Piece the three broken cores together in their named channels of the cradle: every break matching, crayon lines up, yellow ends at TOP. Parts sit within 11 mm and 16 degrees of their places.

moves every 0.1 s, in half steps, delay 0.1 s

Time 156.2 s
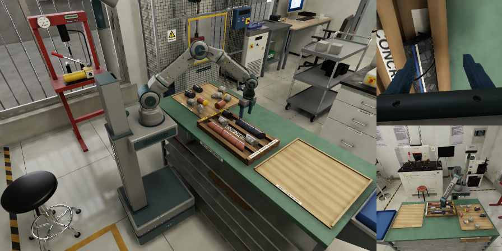C538 R587706543500600500581500559068e512601547

R473502624
R474502625
R476502624500502500500
R474504623
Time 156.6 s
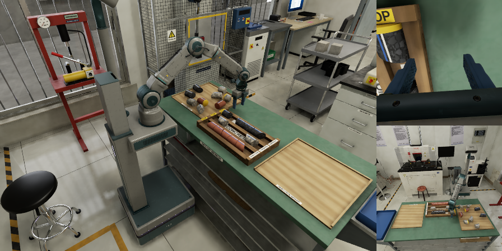C538 R581707571500600500582500558068e506601560

R473504624
R474502623
R475502621502502501500
R478504612
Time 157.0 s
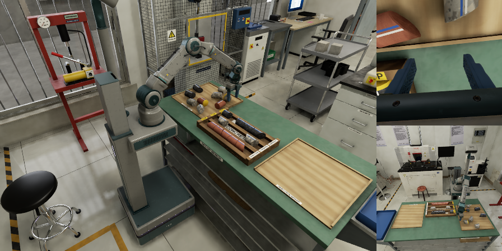C538 R575707597500600499582500557068e502604573

R480504594
R484502571500500500500
R491500548
R496500526
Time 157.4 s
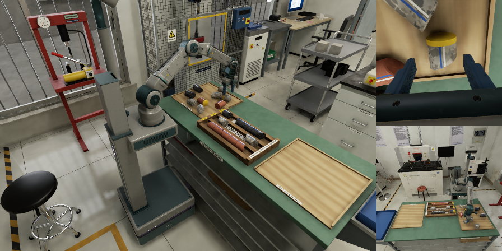C538 R571708616499600499583501556068e499610582

hold
R499500502
hold
hold
R503508497
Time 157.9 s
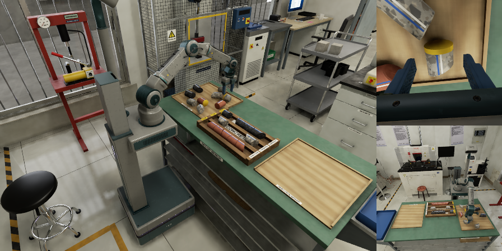C538 R571708618499600500583501556068e499611583

R504516495
R504528495
R501536496501500498500
R500536497
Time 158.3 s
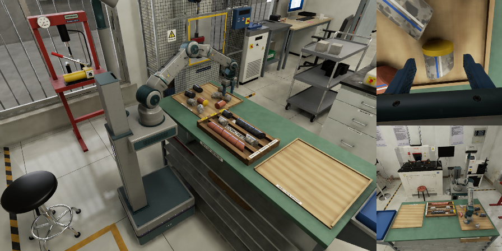C538 R571713618499600500583501556068e500613583

R500528500
R502520501
R500512500
hold
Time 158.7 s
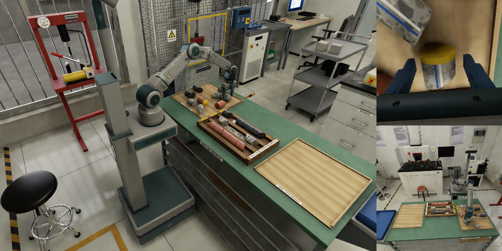C538 R572718618500600500583500556068e502616584

hold
hold
R500500500500500500470
hold
hold
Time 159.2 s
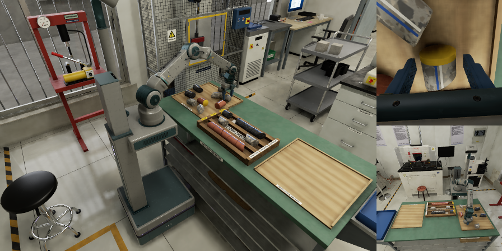C538 R571719618500600500583500556054e502616584

hold
R500492500
R500478500
R495456490
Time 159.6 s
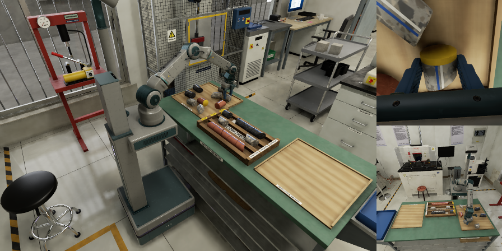C538 R571718618500600500583500556049e502616584

R488434474
R478428449
R466438426
R457460408
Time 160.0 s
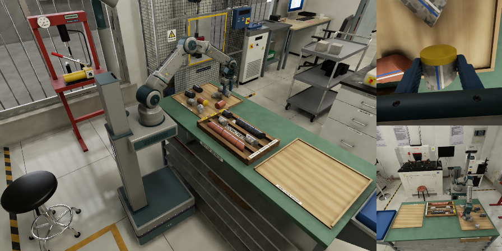C538 R568705610500600501583499557049e497606580

R452480396499498502500
R450494389
R450498389
R449498391500498500500
